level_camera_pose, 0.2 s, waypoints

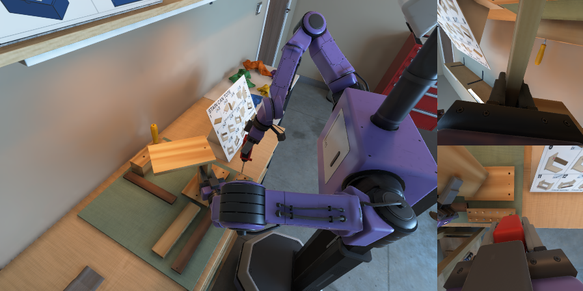R 170 640 661, -25 97 8, 31 0 95, 46. L 9 706 580, -35 0 94, -94 0 -35, 20. Base. Camera 874, 6 70 71, 100 -9 0
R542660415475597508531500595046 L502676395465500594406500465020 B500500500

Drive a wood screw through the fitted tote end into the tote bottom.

R542660415475597508531500595036 L502677395465500594406500465001
